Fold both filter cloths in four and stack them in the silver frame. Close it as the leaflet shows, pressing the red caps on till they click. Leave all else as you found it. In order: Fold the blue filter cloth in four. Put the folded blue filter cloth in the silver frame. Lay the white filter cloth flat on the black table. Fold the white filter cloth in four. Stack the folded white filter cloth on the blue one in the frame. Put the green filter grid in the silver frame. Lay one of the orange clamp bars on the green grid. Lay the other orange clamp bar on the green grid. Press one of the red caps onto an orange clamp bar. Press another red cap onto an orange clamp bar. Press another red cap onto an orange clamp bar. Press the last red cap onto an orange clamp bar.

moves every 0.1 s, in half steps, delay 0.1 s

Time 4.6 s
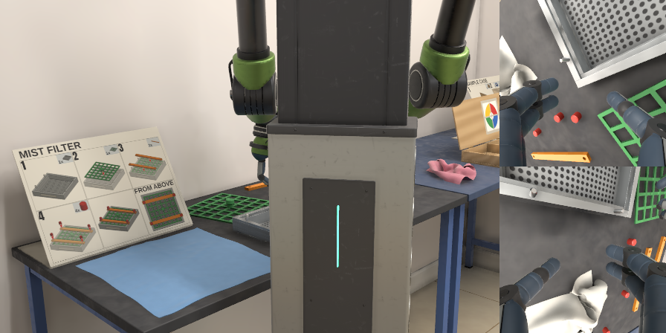C514 R569612665453586522426449544052t500465645i512535647m488535647e599536577 L522614677547588499412547492054t500536646i512465647m488465647e501540594

R487498439522422491500t500510498i500492499m500492499 L505498445520570501500t500494499i500505499m500505499
R493498438521422488500t500500501i500498501m500498501 L499498447520570503500t500486497i500511498m500511498
R500498438522422485500t500507499i500494499m500494499 L495498448522570507500t500497500i500503500m500503500
R507496440521424481500t500497501i500500501m500500501 L490498450521568509500t500503501i500498501m500498501
R513494439520424479500 L485496454522568513500
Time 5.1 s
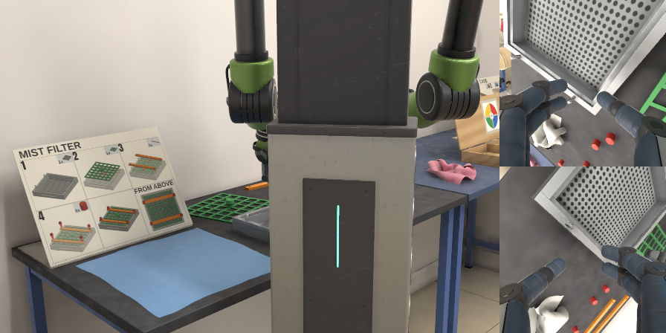C514 R566612651452587506413453485041t500471645i512529646m488529646e600540563 L522614665543590488422543546032t500524644i512475645m488475645e499542579

R521490443519424476500 L482494458523566515500
R526488445517426472500i500501500m500501500 L479488461524564519500
R530484450518426469500 L476480464523564521500
R536482454518428468500 L473470470524562523500
R539476457519428465500 L472466472525562525500
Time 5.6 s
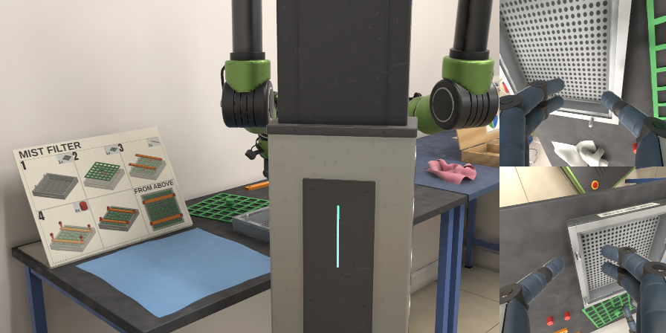C514 R571610639470595495431475432043t500469645i512530647m488530647e604542548 L517612656524596487453524585043t500531645i512470647m488470647e496542564

R544470464518430463500 L470460477525560527500
R542468469517436461500 L471458481526554529500
R529476480513456472500 L479468489519536521500
R515488490 L489484494508518510500
L497496499
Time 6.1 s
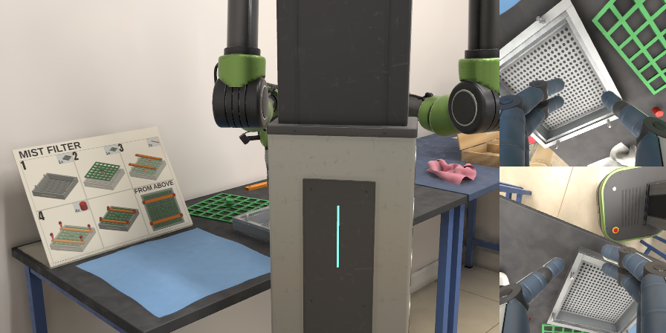C514 R580604632497600499467498405044t500469645i512530647m488530647e609542535 L511605652502600498488502599043t500531645i512470647m488470647e493539551

hold
L500500500500500500500
hold
B500500505
B499501513
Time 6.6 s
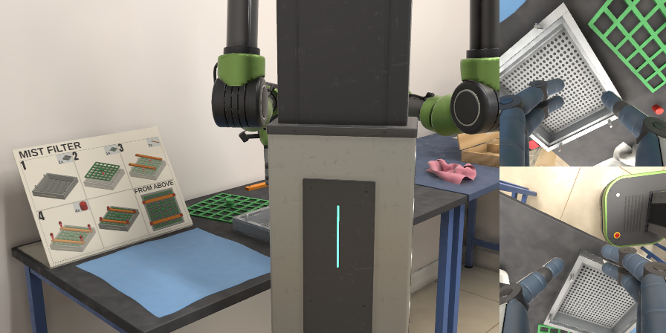C514 R581604631500600500473500404044t500469645i512530647m488530647e609542535 L510604652500600500493500600043t500531645i512470647m488470647e493539550

B498501523
L499500498 B498502533
B498502542
B497502550
B497503557
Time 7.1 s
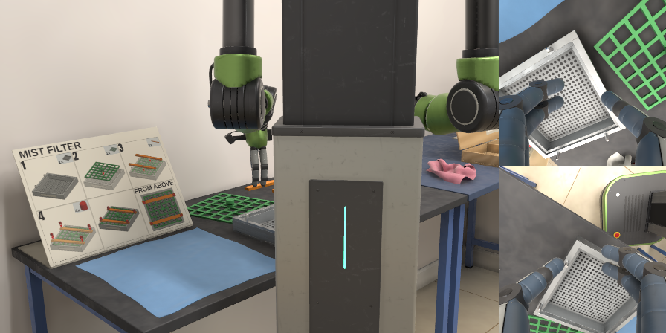C514 R571604634500600500482500402044t500469645i512530647m488530647e609542540 L499604647500600500483500599043t500531645i512470647m488470647e491539544

B496503564
B496503570
B495504575
B495504578
B495504580
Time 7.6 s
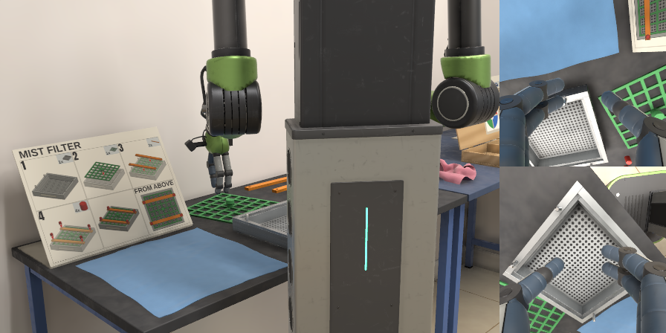C514 R546604635500600500507500400044t500469645i512530647m488530647e605542554 L472604630500600500460500592043t500531645i512470647m488470647e490539529

B495504582
B495504582
B495503580
B496503577
B496504574
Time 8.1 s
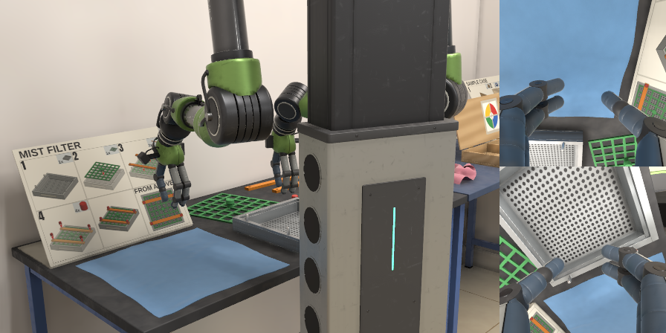C514 R515604628500600500536500407044t500469645i512530647m488530647e596542568 L446604601500600500434500575043t500531645i512470647m488470647e494539510

B496504570
B496503564
B496502557
B497502549
B498502541
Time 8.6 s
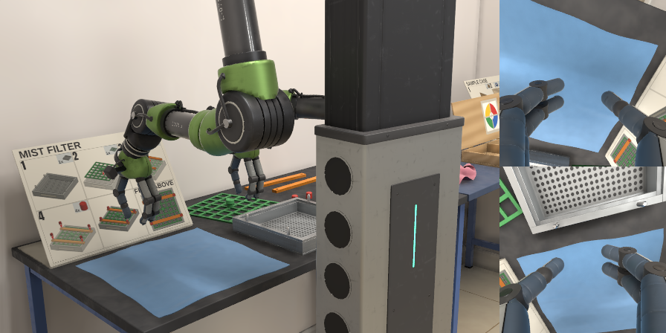C514 R491604616500600500558500419044t500469645i512530647m488530647e585542578 L432604573500600500417500556043t500531645i512470647m488470647e501539496

B498502532
B499501523
B499501513
hold
hold
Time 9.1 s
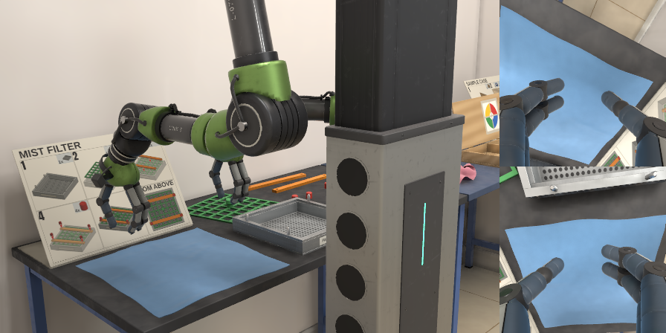C514 R483604609500600500567500426044t500469645i512530647m488530647e579542581 L428604559500600500412500547043t500531645i512470647m488470647e505539491

hold
hold
E490502
E468506
E437512
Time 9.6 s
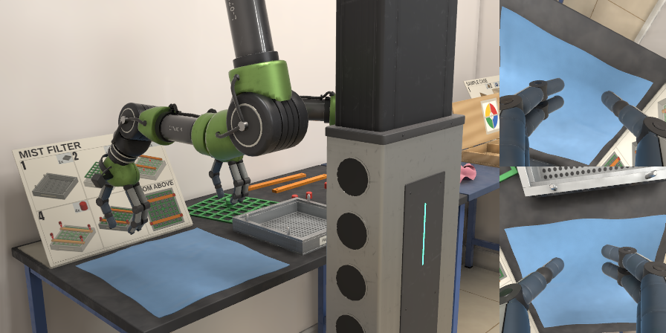C514 R483604609500600500567500426044t500469645i512530647m488530647e579542581 L428604559500600500412500547043t500531645i512470647m488470647e505539491

E406518
E378524
E357527
E345530
E342530
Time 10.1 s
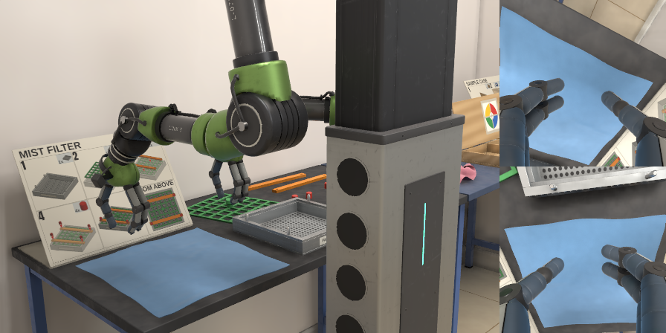C514 R483604609500600500567500426044t500469645i512530647m488530647e580542581 L428604559500600500412500547043t500531645i512470647m488470647e505539491

E348529
E364526
E387522
E418516
E451509
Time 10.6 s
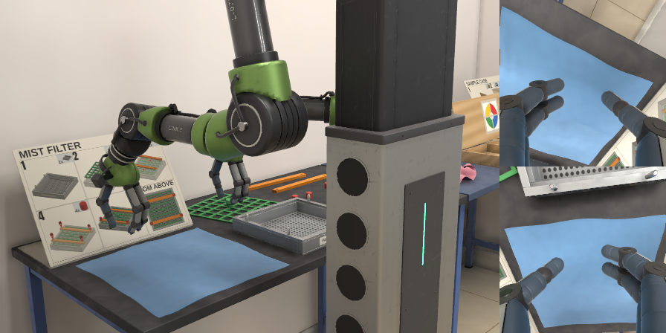C514 R483604609500600500567500426044t500469645i512530647m488530647e580542581 L428604559500600500412500547043t500531645i512470647m488470647e505539491

hold
hold
hold
hold
hold
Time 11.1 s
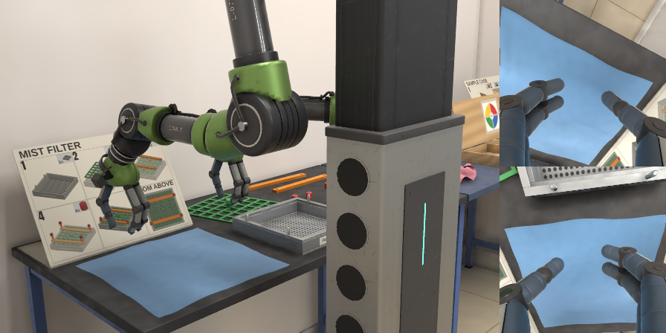C514 R483604609500600500567500426044t500469645i512530647m488530647e580542581 L428604559500600500412500547043t500531645i512470647m488470647e505539491

hold
R501508499 L501506499
R503548497 L503548494500506500500
R501592496500498500500 L503592491500512500500
R504614496 L504614490500512500500
R501610496 L504610493501510501500
R501596499 L504596496
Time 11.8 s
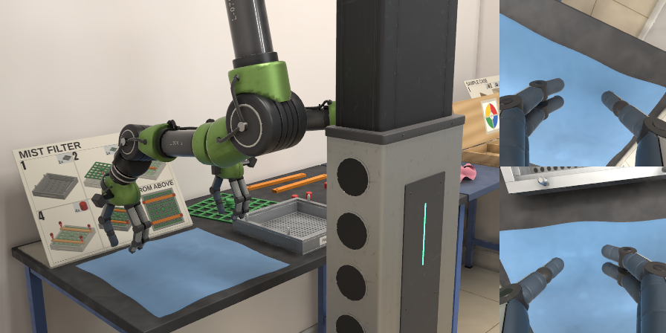C514 R483617608500600500567500426044t500469645i512530647m488530647e578542582 L428617558500600500414501552044t500531646i512470647m488470647e504539492

R501584499 L503584497
R501556499 L501556499500500500500
R501530499 L501530499
R501514499 L501514499
R503510500 L501508499
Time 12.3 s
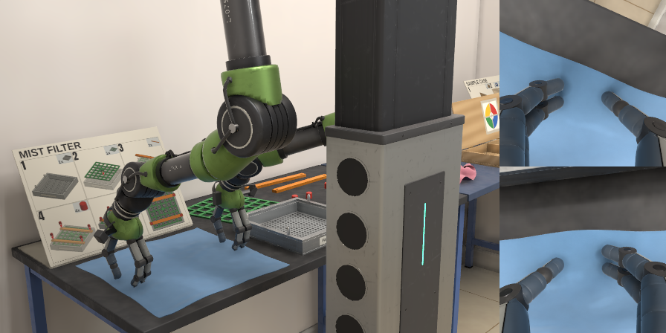C514 R483633608500600500568500426044t500469645i512530647m488530647e572542583 L428633558500600500415500553044t500531646i512470647m488470647e501540496

R503508500 L501508499
R503508500t500504500i500496500m500496500 L501506499t500496500i500505500m500505500
Rt500505500i500495500m500495500 L501508499t500495500
Li500505500m500505500
R501506501t500505500i500495500m500495500 L501506499t500495500i500505500m500505500
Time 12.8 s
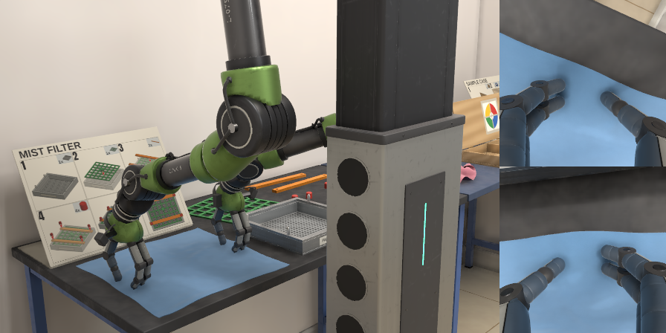C514 R483634608500600500568500426040t500471645i512528646m488528646e572542583 L428634558500600500415500553039t500529645i512473647m488473647e500540496

Rt500505500i500496500m500495500 Lt500495500i500505500m500505500
Ri500496500 Lt500495500i500505500m500505500
Rt500504500i500496500m500496500 Lt500495500i500505500m500505500
R504506498t500504500i500496500m500496500 Lt500496500i500505500m500505500
Rt500504500i500496500m500496500 Lt500496500i500505500m500505500
